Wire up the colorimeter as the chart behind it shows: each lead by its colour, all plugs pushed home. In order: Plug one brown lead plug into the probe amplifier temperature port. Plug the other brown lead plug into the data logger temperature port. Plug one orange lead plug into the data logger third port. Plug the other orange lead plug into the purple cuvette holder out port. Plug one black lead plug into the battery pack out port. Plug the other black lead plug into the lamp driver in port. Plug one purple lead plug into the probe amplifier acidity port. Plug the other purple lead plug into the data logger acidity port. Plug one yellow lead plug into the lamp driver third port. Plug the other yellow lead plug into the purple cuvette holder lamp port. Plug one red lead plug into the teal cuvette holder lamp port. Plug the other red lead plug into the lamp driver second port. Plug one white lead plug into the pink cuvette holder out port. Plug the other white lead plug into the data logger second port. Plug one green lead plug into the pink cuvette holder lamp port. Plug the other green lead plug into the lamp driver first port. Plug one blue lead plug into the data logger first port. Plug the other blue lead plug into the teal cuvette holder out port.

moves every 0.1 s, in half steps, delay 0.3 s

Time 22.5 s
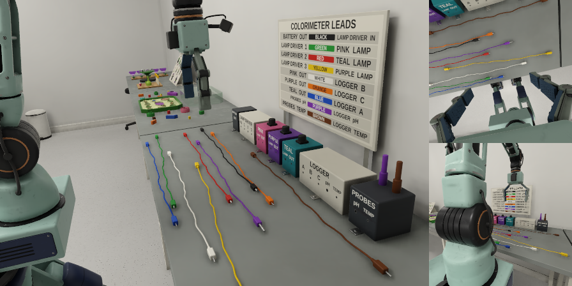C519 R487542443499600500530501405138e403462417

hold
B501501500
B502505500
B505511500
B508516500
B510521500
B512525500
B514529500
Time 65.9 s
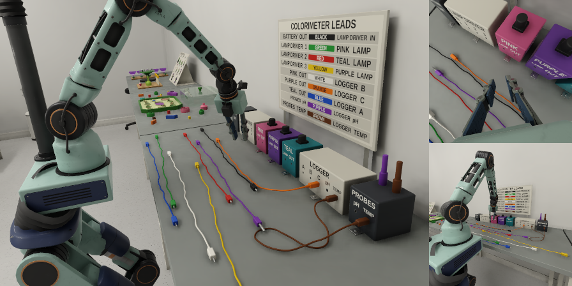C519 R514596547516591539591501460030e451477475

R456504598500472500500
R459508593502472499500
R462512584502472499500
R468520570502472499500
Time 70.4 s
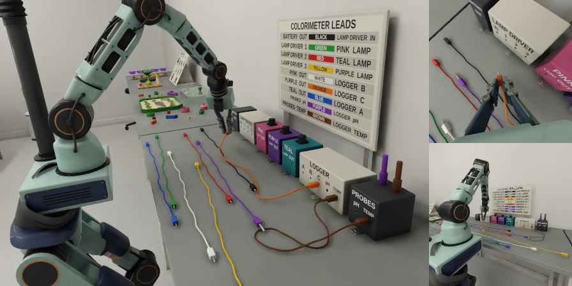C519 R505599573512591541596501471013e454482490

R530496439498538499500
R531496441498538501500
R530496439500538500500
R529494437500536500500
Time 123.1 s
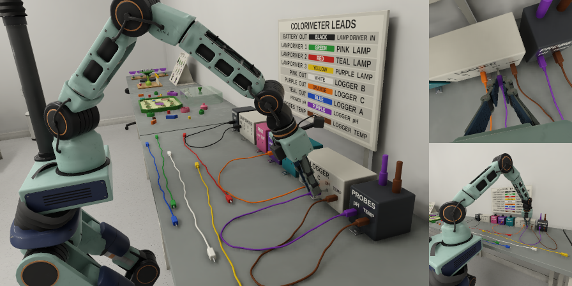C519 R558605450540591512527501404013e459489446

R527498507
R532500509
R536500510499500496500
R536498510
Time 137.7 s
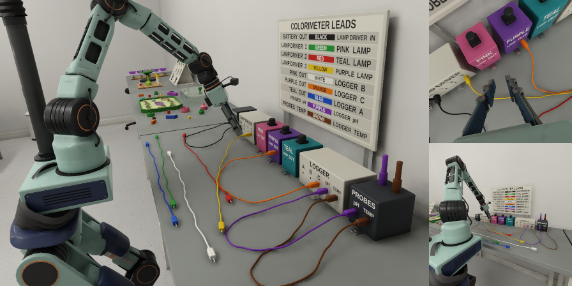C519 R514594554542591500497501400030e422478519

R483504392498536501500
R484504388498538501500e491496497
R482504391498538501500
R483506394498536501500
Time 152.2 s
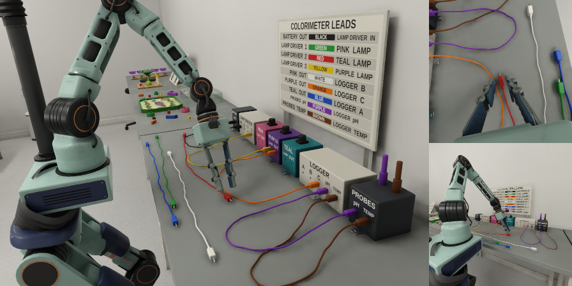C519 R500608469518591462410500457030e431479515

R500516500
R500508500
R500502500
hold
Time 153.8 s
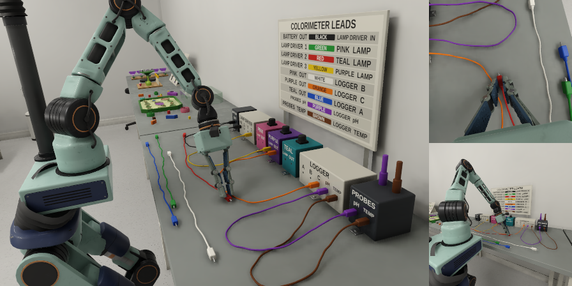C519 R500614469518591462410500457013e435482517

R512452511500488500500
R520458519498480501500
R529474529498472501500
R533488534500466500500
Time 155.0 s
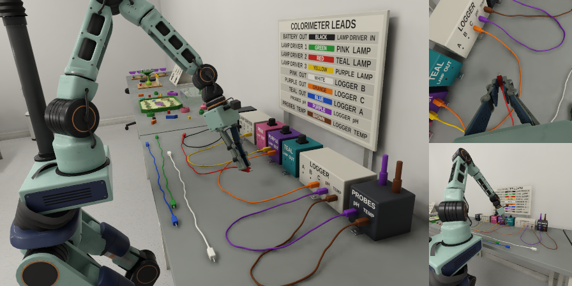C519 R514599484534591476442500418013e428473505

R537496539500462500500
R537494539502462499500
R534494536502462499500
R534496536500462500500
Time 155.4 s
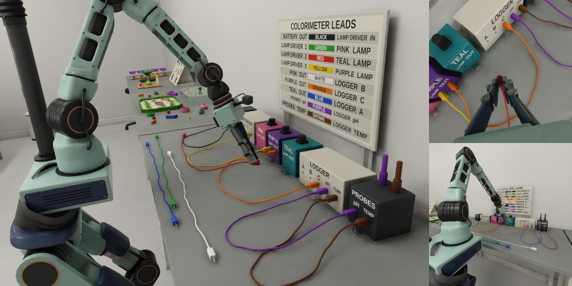C519 R523598493540591488472500404013e432472499

R534500536500464500500
R533506534502466499500
R529514527502470499500
R526522524500476500500
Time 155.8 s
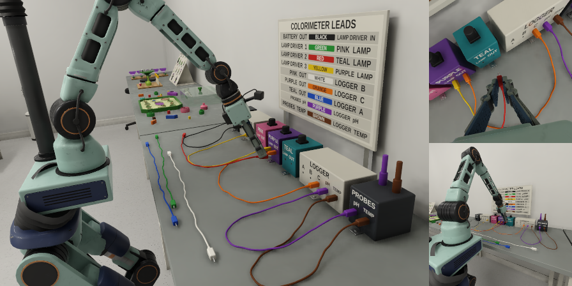C519 R529597501542591499496500400013e437472492

R520528519500482500500
R515526516500484500500
R509518510502490499500
R506512505502494499500
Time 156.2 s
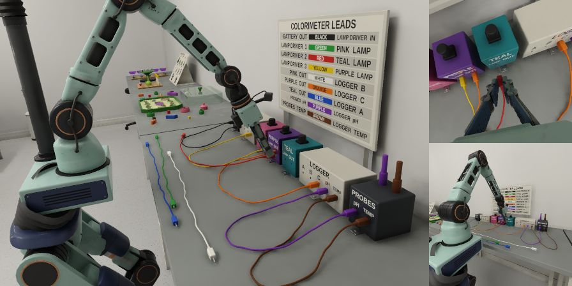C519 R536600507541591508519501402013e445475486

hold
hold
hold
R504502499
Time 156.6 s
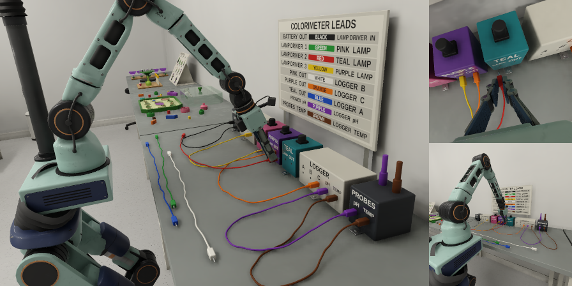C519 R538604510540591513527501404013e450478484

R508502498
R513502494
R515504494
R515504495
R515500500
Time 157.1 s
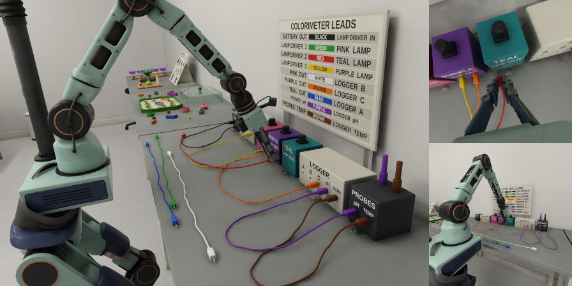C519 R539605510540591513527501404013e451479483

R513498502
R511500503
R511500503
R513500502499500498500
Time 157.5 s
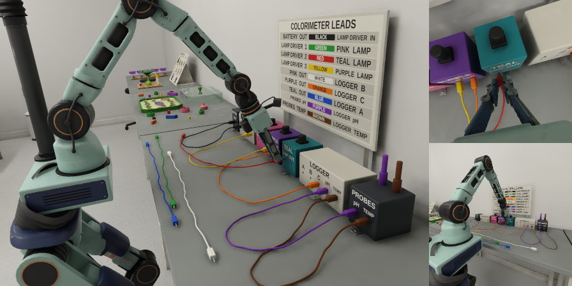C519 R543605509540591513527501404013e453480483

R511500503
R509500502499500498500
hold
hold
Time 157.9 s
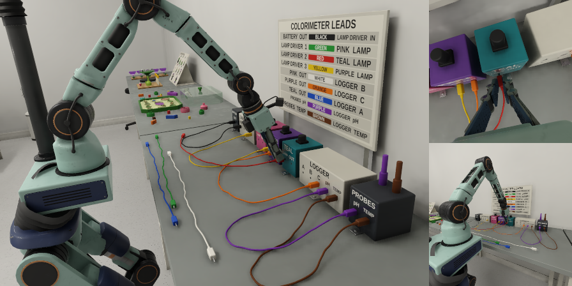C519 R544605509539591513527501404013e455481483

R513500502
R516500504
R523500506
R527500507
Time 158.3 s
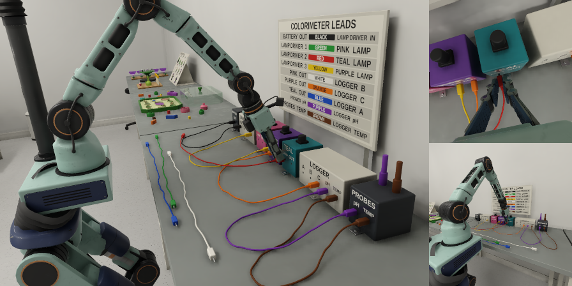C519 R544605509539591512528501404013e455481484

R528500509
R525500507
hold
hold
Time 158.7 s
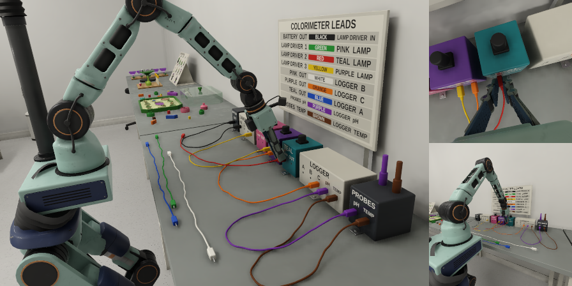C519 R546605510538592512528501404013e456482484

R511500503
R500500500
R498500499
R498498501499500498517
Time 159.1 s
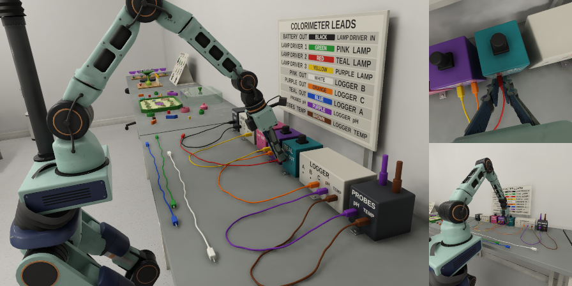C519 R546605510538592512527501404013e456483484

R500498500500500500500
hold
R499500498
hold
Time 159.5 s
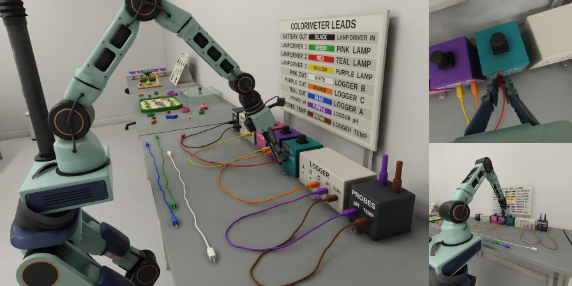C519 R545605510540591512528500404016e455482484

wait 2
R496492499
R489482499
R481468499
R470460503500498500500
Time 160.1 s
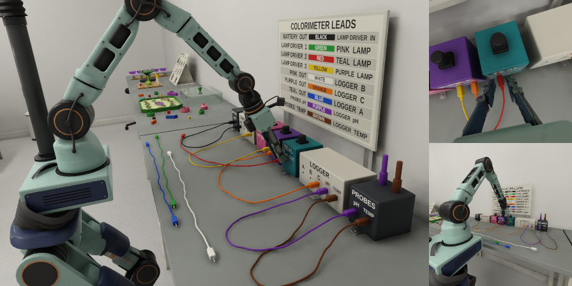C519 R545605509540591512527501404030e455481484

R457458517500492500500
R450468536500488500500
R444484558501484502500
R440496574501480502500
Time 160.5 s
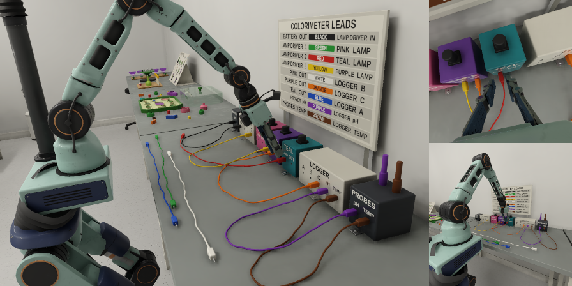C519 R541598509541591513528501404030e449477483

R437502583500476500500
R435504584500476500500
R435504584501476502500
R436504581501476502500
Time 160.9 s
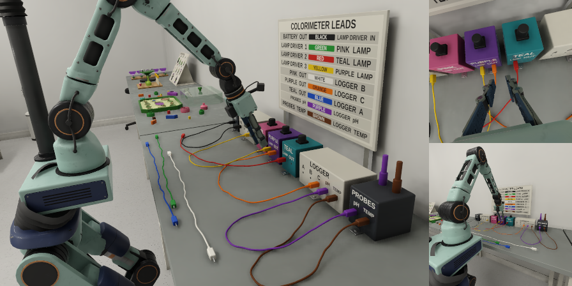C519 R529594521538591518539501408030e441472484

R437506583500476500500
R436504586500476500500
R435504584500476500500
R436504581500476500500
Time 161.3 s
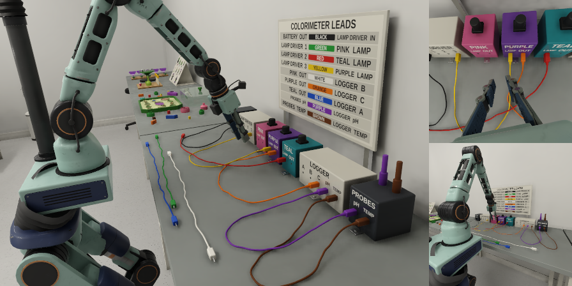C519 R515595539535591524555501417030e436471488

R435504584501476502500
R436504586501476502500
R437504583500476500500
R435504584500476500500
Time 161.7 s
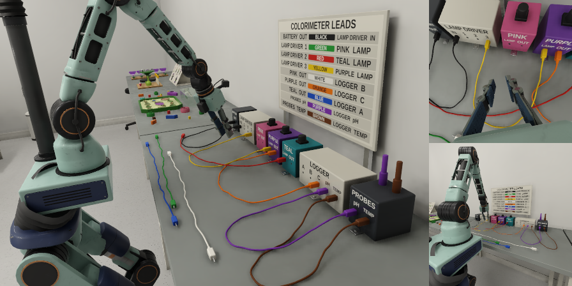C519 R500596557530591529570500428030e433471493

R433504584502476501500
R436504581502476501500
R436504581500476500500
R435504584500476500500
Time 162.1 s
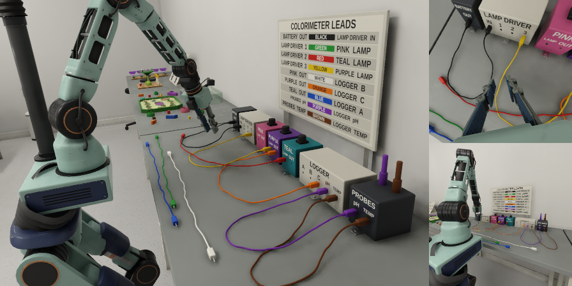C519 R486597576524591534582500442030e432472500

R433504584500476500500
R437504583502476499500
R442508578502478501500
R449514567501478502500
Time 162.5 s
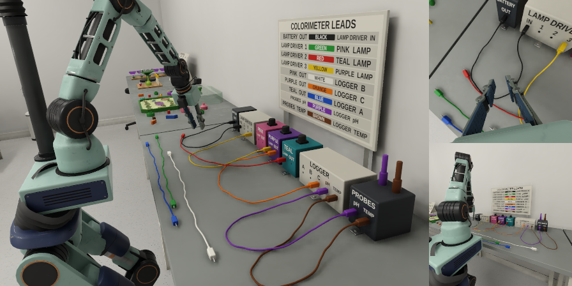C519 R471597594517591538591501458030e431475508

R456520557500478500500
R466526541502480499500
R476530530502484499500
R485528521500486500500
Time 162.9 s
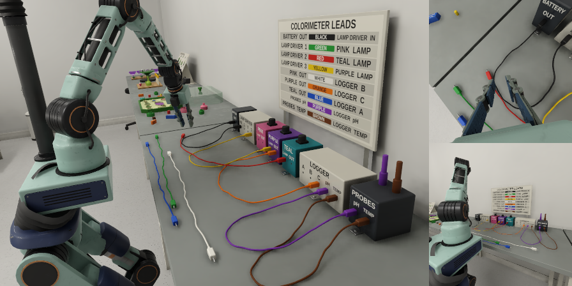C519 R458599610510591540597501474030e432480517

R487520514500490500500
R496512507502494501500
R497506503
R500502500500500500500
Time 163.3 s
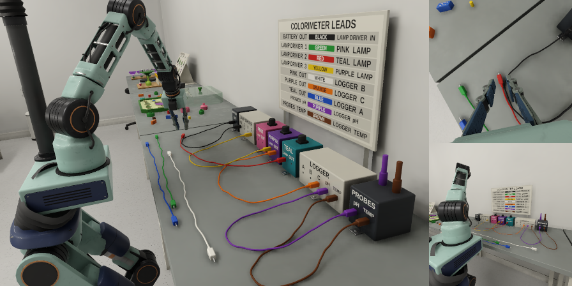C519 R452605618505591541599501487030e435486522

hold
hold
hold
R502506501
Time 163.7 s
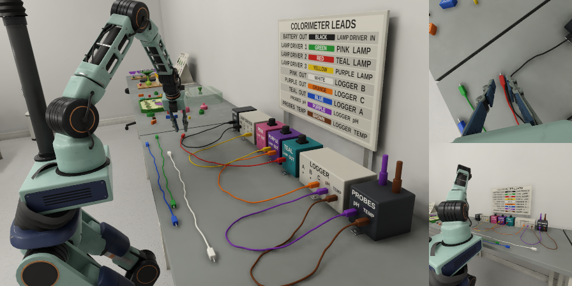C519 R451607619503591542599501490030e436487523

R505512503500502500500
R505522503
R502528501500502500500
R502524499
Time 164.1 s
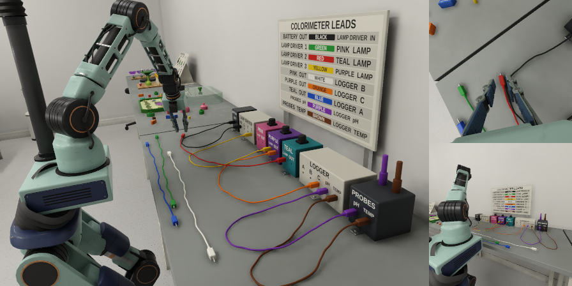C519 R452608619504591542599501489030e436487523

R500516500
hold
R500504500
hold
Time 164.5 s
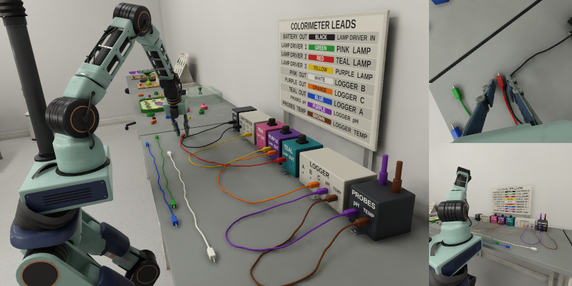C519 R452613619504591542599501488030e437490526

R500500500500500500470
hold
hold
hold
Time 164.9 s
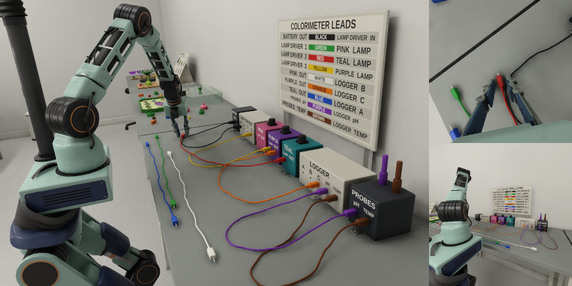C519 R452614619504591542599501488030e437491526

hold
hold
hold
hold
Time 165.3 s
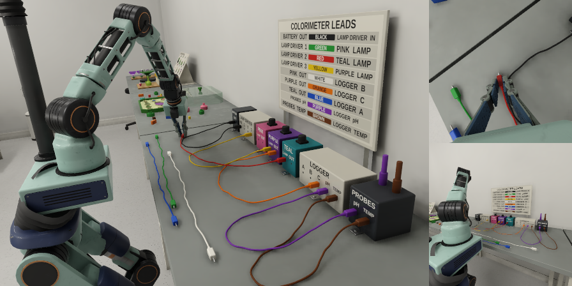C519 R452614619504591542599501488013e437490526

R500490500
R500478500
R503462497500502500500
R509450495499504498500
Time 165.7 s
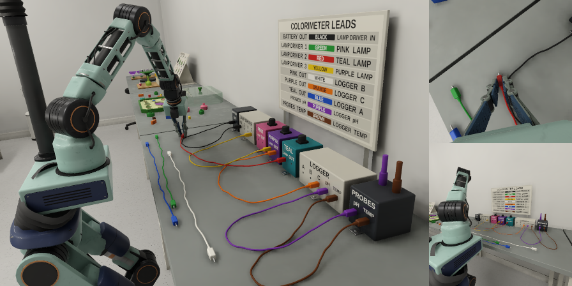C519 R452614619504591542599501488013e437490526

R521450492499512498500
R535458485500520500500
R550474479500526500500
R563486473500532500500
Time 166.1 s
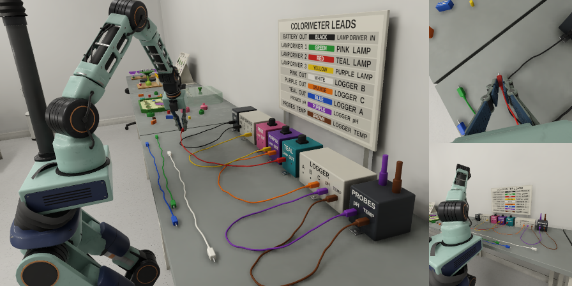C519 R454605618506591542599500486013e435487523

R565494473500536500500
R567494472500538500500
R567494472499538498500
R566496470499536498500
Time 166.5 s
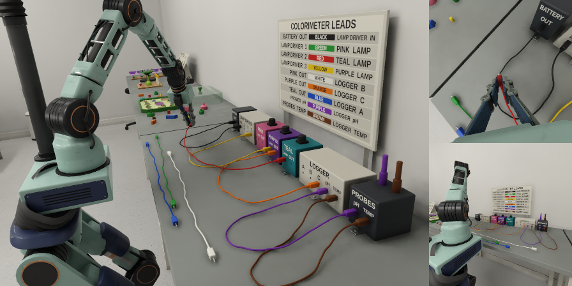C519 R465600614514591539594501465013e432483520

R566496470500536500500
R566496470500538500500
R567494472500538500500
R567494472500538500500
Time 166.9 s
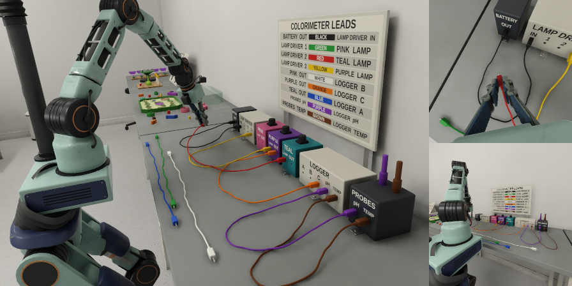C519 R478599608524591534582500443013e429482521

R569494471500536500500
R564498471499536498500
R560502472499534498500
R553506476500530500500
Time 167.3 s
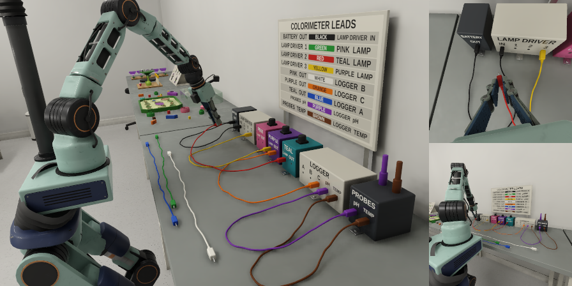C519 R493598602532591526562501422013e429484524

R544516481500524500500
R537522485499518498500
R530526489499514498500
R521524492500512500500
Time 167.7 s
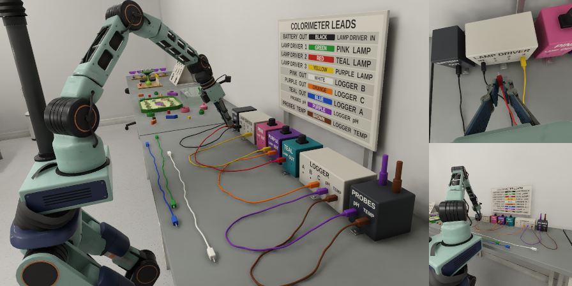C519 R508599596537591516539501408013e431488528

R513518494500508500500
R509510495500504500500
hold
hold
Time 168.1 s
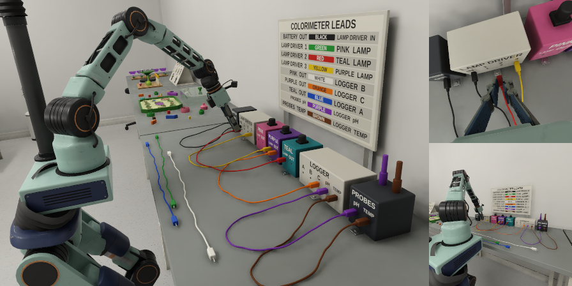C519 R514604593539591512528500404013e433493532

hold
R504502499
R511504495
R517504493
R519502494
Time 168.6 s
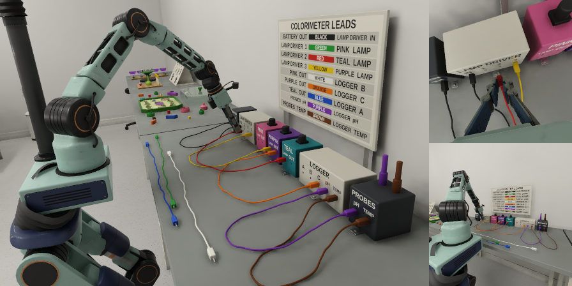C519 R514605593539591512528500404013e434494532

R518500499
R518500503
R516500504
R514500504
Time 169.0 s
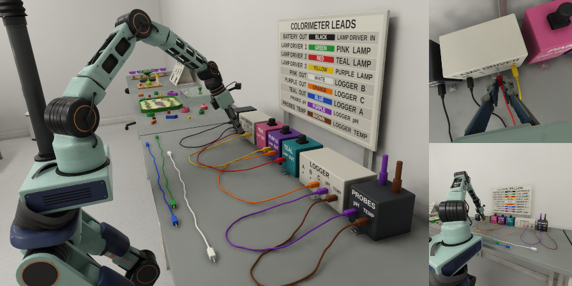C519 R517606592539591511528500404013e436495532

R511500503501500498500
hold
hold
R511500503
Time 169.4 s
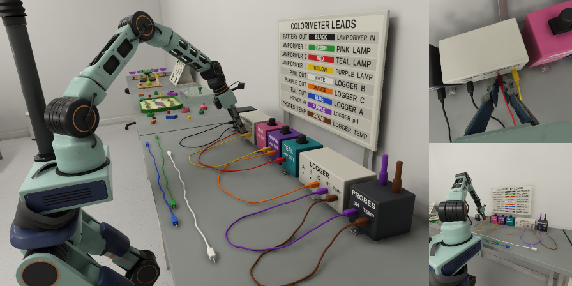C519 R520606592539592511527500404013e438497532

R516500504
R521500506
R523500506
R525500507
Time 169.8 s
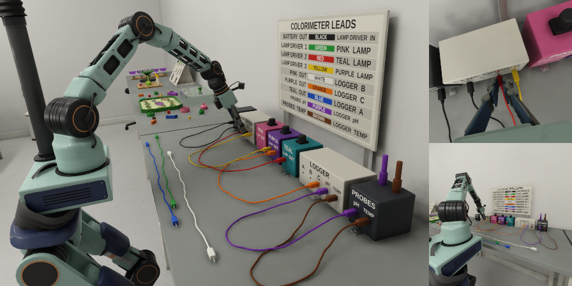C519 R520606592539591511527500404013e438497532

R528500509
hold
hold
R514500504
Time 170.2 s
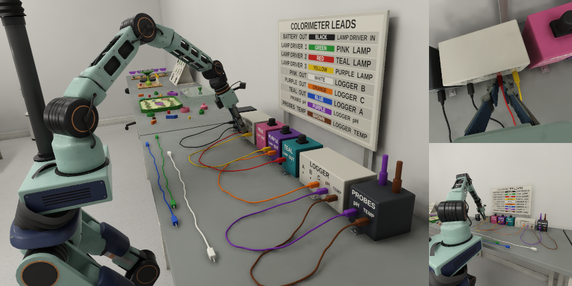C519 R521606593538592511527500404013e440498532

R501500502
R498500501
R500498500501500498517
hold
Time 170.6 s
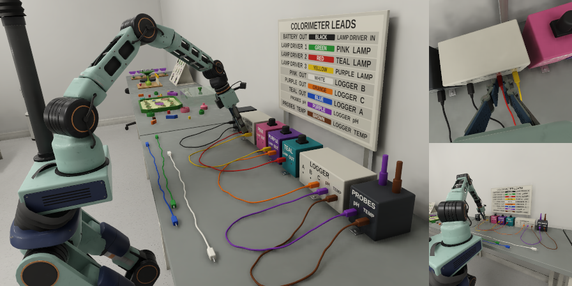C519 R521606593537592511527500404013e439498532

hold
hold
hold
hold
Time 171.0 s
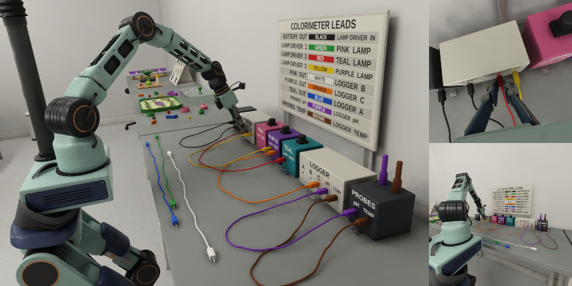C519 R521605593540591512527501404019e438497532

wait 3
R496492499
R491482497
R481466493
R472456491498496501500
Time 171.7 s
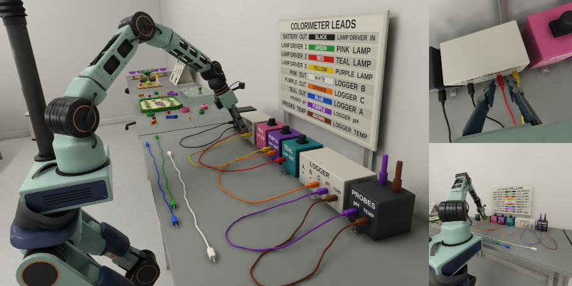C519 R521605593540591512527501404030e438497532

R461456489498490501500
R453468483500484500500
R446482480500474500500
R442494480500468500500
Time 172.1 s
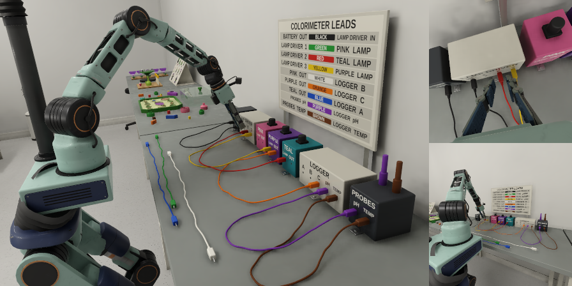C519 R517599591540591512529500404030e434492529

R441502478501464502500
R441506476499464502500
R441506476498464501500
R439506478500464500500
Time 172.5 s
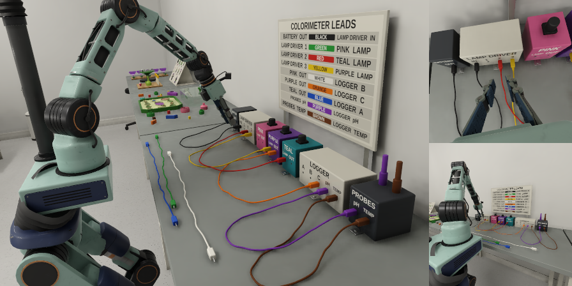C519 R506594587537591520546500411030e429481520

R439504476501462502500
R441504476499462502500
R441506476498464501500
R439506476500464500500
